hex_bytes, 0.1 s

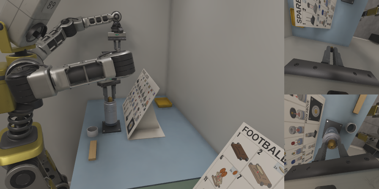R -166 359 897, 0 100 0, -75 0 -66, 35. L -158 164 1207, 0 100 0, -98 0 -18, 10. Base. Camera 1397, 0 35 93, 100 -1 0

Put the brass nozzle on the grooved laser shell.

8067FF7FD80180553CAFA800800800800800800FFF800800800
